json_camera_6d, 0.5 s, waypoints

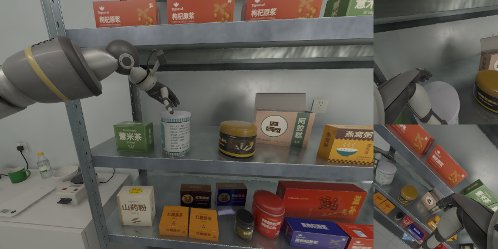R 292 -205 133, 0 97 25, 8 -25 97, 81, tips 13 -10 103, 18 89 104, 3 90 105, -11 90 102, -24 88 86. L -38 -55 427, 54 80 26, -7 35 -93, 81, tips 13 24 95, 18 -102 96, 4 -103 97, -10 -105 92, -24 -99 77. Camera 212, 0 -97 -25
{"right": {"position": [0.292, -0.205, 0.133], "rotation": [-0.996, -0.022, 0.082, 0.085, -0.248, 0.965], "gripper": 0.081, "thumb": [0.013, -0.010, 0.103], "index": [0.018, 0.089, 0.104], "middle": [0.003, 0.090, 0.105], "ring": [-0.011, 0.090, 0.102], "little": [-0.024, 0.088, 0.086]}, "left": {"position": [-0.038, -0.055, 0.427], "rotation": [0.841, -0.484, -0.241, -0.067, 0.349, -0.935], "gripper": 0.081, "thumb": [0.013, 0.024, 0.095], "index": [0.018, -0.102, 0.096], "middle": [0.004, -0.103, 0.097], "ring": [-0.010, -0.105, 0.092], "little": [-0.024, -0.099, 0.077]}}

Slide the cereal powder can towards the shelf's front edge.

{"right": {"position": [0.291, -0.205, 0.132], "rotation": [-0.996, -0.021, 0.082, 0.085, -0.248, 0.965], "gripper": 0.081, "thumb": [0.013, -0.010, 0.103], "index": [0.018, 0.089, 0.104], "middle": [0.003, 0.090, 0.105], "ring": [-0.011, 0.090, 0.102], "little": [-0.024, 0.088, 0.086]}, "left": {"position": [-0.046, -0.042, 0.332], "rotation": [0.859, -0.381, -0.343, -0.131, 0.484, -0.865], "gripper": 0.081, "thumb": [0.012, 0.024, 0.095], "index": [0.018, -0.102, 0.096], "middle": [0.003, -0.104, 0.097], "ring": [-0.010, -0.104, 0.093], "little": [-0.024, -0.100, 0.076]}}
